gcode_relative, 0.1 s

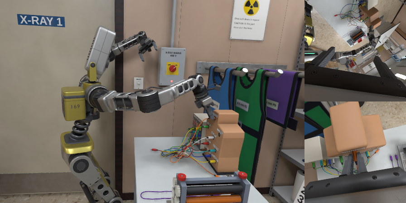R 536 -483 1091, 45 -18 -87, -38 -93 0, 11. L 439 45 1391, -10 -78 -62, 51 -58 64, 110. Base. Camera -198 -1172 1385, 47 85 -23, 88 -48 4

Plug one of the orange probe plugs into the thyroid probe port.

T1 G91 G1 X0.0 Y0.0 Z0.0 A0.0 B0.0 C0.0 S0.5
